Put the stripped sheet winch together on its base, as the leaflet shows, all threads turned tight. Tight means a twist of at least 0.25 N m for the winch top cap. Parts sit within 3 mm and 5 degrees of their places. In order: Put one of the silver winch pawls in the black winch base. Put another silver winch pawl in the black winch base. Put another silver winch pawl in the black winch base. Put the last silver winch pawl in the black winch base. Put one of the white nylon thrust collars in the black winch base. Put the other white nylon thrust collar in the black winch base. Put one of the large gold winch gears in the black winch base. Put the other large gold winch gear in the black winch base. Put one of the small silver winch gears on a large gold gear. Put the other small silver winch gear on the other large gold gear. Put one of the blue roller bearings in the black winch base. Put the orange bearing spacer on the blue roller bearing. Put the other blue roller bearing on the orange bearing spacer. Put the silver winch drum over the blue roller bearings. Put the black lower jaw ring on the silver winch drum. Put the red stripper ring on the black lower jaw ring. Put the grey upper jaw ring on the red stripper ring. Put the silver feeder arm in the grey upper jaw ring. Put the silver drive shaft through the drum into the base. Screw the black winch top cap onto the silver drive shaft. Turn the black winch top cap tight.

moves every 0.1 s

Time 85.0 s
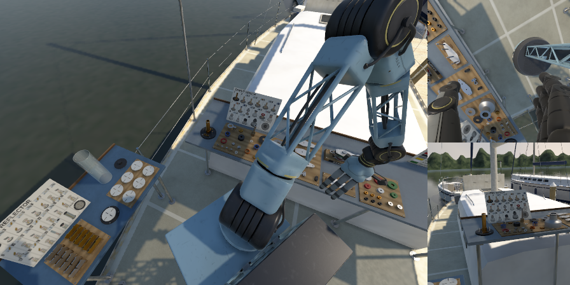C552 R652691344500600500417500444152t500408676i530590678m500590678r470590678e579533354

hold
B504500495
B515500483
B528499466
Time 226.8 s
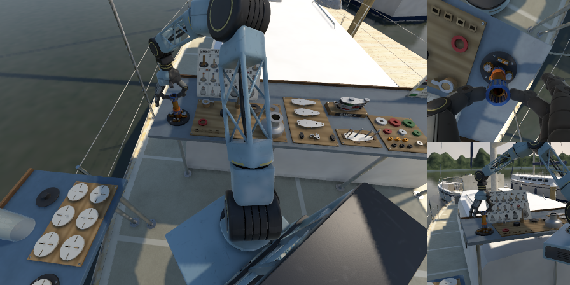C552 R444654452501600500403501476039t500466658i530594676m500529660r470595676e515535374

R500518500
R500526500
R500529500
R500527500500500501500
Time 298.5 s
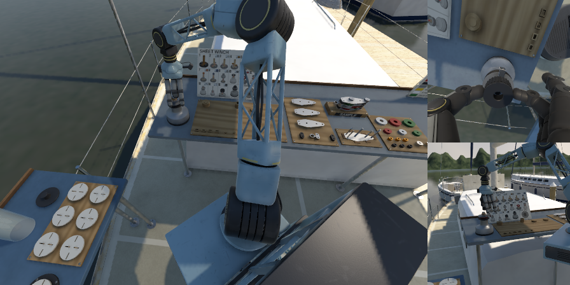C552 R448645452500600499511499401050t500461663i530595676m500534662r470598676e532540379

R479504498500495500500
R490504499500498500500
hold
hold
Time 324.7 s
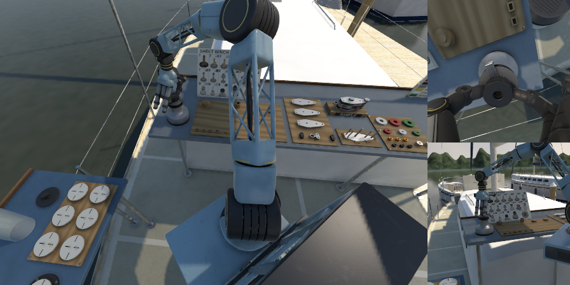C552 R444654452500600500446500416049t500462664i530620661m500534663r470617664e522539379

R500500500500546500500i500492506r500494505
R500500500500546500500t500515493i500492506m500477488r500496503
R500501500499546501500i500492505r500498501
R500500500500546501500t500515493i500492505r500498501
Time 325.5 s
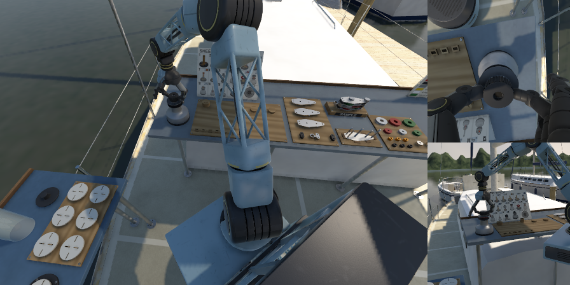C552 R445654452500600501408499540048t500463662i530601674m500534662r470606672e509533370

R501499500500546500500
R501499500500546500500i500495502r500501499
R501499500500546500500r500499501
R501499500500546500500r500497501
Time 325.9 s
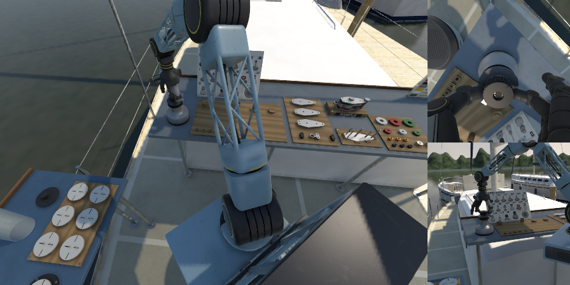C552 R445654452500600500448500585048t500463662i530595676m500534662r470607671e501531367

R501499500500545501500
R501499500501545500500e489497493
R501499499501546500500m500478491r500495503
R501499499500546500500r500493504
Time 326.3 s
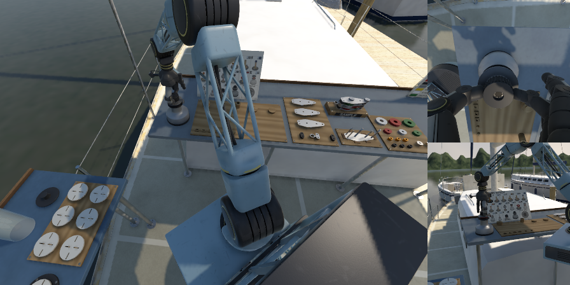C552 R445654452500600501523499597048t500463662i530594676m500534662r470602673e495530363

R501499499500546500500
R501499500500546500500
R501499499501546500500
R501500499501547500500
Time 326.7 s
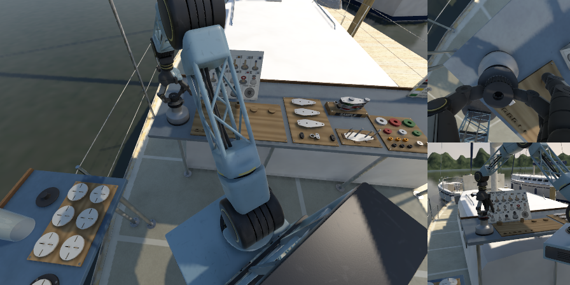C552 R445654452501600500579499561048t500462662i530594676m500534662r470597676e489530360

R501500499500545500500
R500499500500529500500
Rm500479490
R499499506501504500500
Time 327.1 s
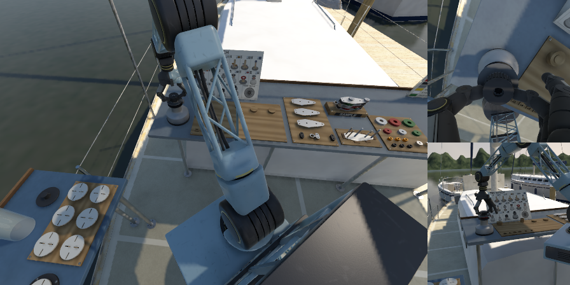C552 R445654451501600500594499534047t500463662i530594676m500532661r470597676e485529358

hold
R499499506500503500500
Rt500510498m500484493
Rt500504499m500494498
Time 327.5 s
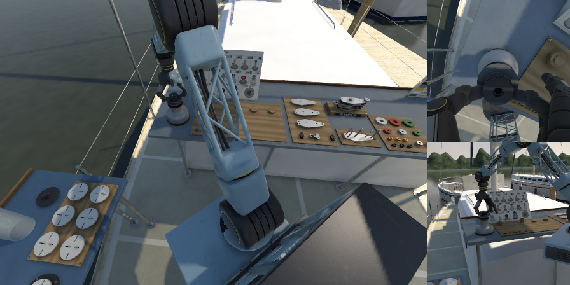C552 R445654451501600500594500534047t500462662i530594676m500532661r470597676e485529358

R498498506t500500501m500500501
R499497505t500501500m500501500
R500495503t500501500
R500489502t500501501m500500499
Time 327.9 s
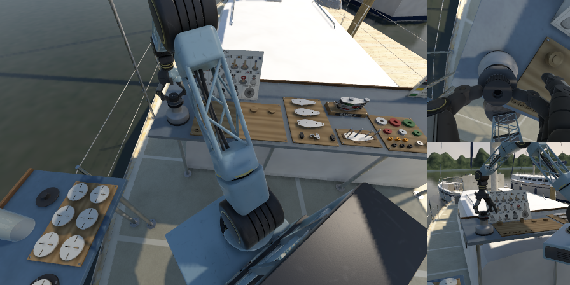C552 R445653452501600500595499531052t500460664i530594676m500534662r470597676e485529357

R500479500t500498504m500502500
R500466495t500493509i500510495m500508509r500509495
R499459489t500493510i500517491m500505510r500516491
R498460482t500497505i500517490m500506509r500516490
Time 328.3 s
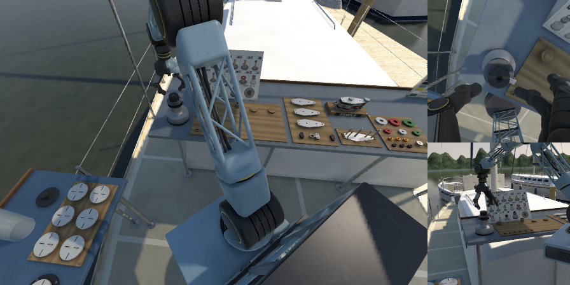C552 R445640450500600500595499531064t500454672i530603672m500541669r470606671e487525352

R497466477t500499501i500516489r500512491
R497472479t500502498i500513491r500506495
R499479484t500502497i500509493r500507494
R499489493t500503497i500506495
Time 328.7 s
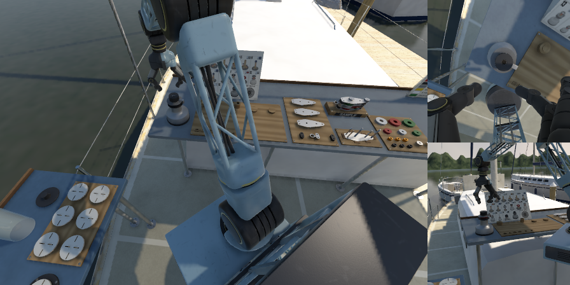C552 R444627441500600501595499531067t500453673i530621660m500544673r470613666e490518343

R499496498t500501499r500506495
hold
hold
Rr500506495
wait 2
Rr500505496
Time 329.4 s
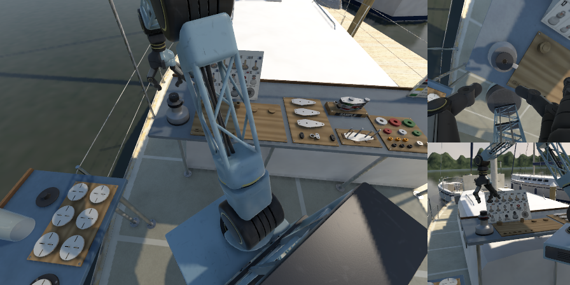C552 R444626440501600500595499531066t500454672i530624657m500544673r470616664e490518342

Rr500505496
Rr500505496
Rr500505495
Rr500504496
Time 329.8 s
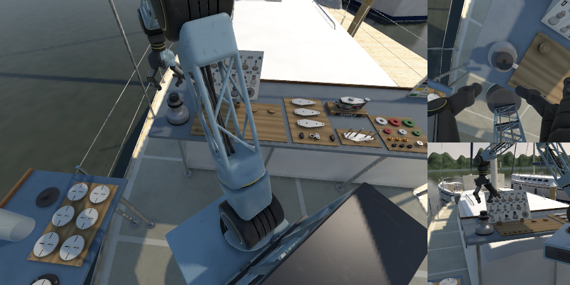C552 R444626440501600500595499531066t500454672i530624657m500544673r470621660e490518342

Rr500504496
Rr500503497
hold
hold
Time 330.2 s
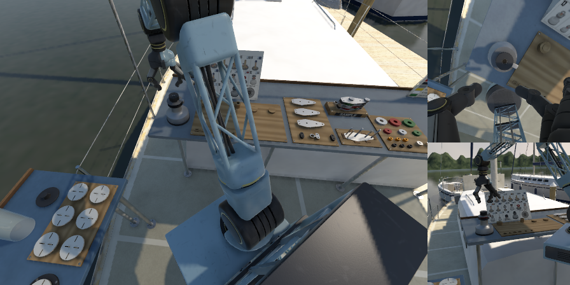C552 R444626440501600500595499531066t500454672i530624657m500544673r470620661e490518342

Rr500503497
hold
Rr500503497
Rr500503497
Rr500503497
hold
Rr500505496
hold
Rr500506495
Rr500505496
Rr500504496
done
